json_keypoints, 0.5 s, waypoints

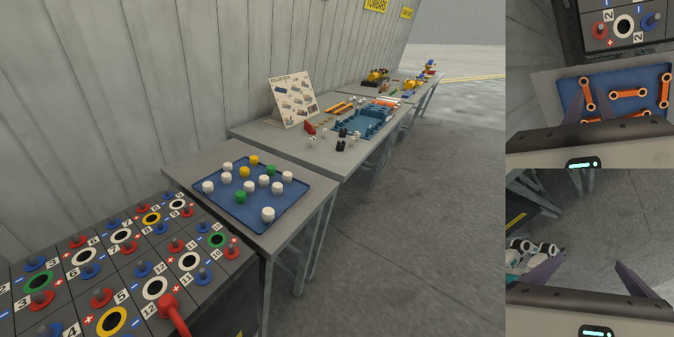R 302 -527 208, 0 0 -100, 0 -100 0, 128. L 395 654 67, 0 -1 -100, -78 -63 0, 29. Base. Camera 158 -12 468, 83 -11 -54, -13 -99 0
{"right": {"points": [302.0, -527.1, 328.1, 302.0, -453.1, 208.2, 302.0, -601.1, 208.1]}, "left": {"points": [394.2, 654.9, 186.8, 375.5, 638.7, 66.8, 413.5, 669.6, 66.7]}, "base": [0.0, 0.0, 0.000]}

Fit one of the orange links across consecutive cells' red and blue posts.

{"right": {"points": [302.0, -527.0, 328.2, 301.9, -453.0, 208.2, 302.0, -601.0, 208.2]}, "left": {"points": [390.5, 677.6, 175.1, 373.4, 660.0, 55.2, 408.1, 694.6, 55.1]}}
